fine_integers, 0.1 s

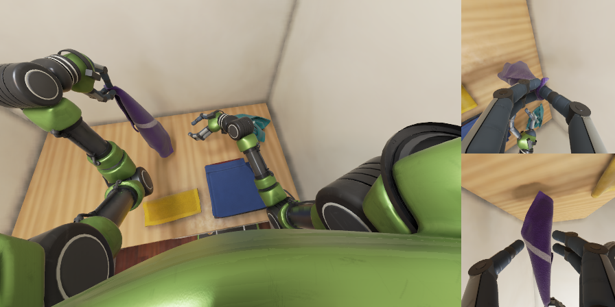R 536 57 1050, 18 86 -47, -98 21 0, 44, tips 0 -31 146, 12 30 146, -12 30 147. L 568 270 1287, 49 0 -87, 82 -34 46, 0, tips 0 9 145, 12 -4 147, -12 -7 145. Base. Head -12 64. Camera 94 -12 1662, 43 -9 -90, -21 -98 0
53634,5712,104982,-13678,16887,8204,4435,0,-3107,14566,1151,3039,14650,-1152,3036,14651,56786,27009,128727,22822,15977,6025,0,0,908,14495,1152,-395,14705,-1151,-722,14491,0,0,0,-2111,11161

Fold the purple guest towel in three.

53375,5706,104521,-13871,17138,8034,4451,0,-3134,14570,1151,3070,14654,-1152,3033,14641,57298,27807,126498,23117,16187,5538,0,0,-1982,12630,1151,2185,13275,-1152,1284,13467,4,2,-1,-2104,11162
